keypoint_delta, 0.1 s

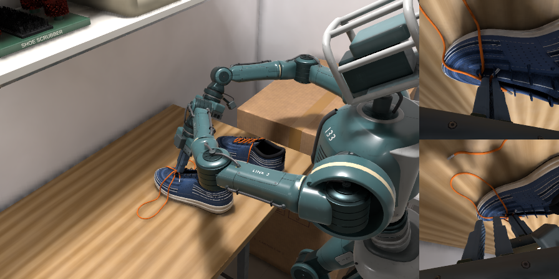R -65 774 1139, -41 80 -44, 63 -10 -77, 14. L -119 824 1019, -36 91 -21, 50 -1 -87, 2. Base. Camera 919, -2 57 82, 100 3 0

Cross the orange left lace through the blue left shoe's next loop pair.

R500500500 L494498494513507515519507508 B500500500
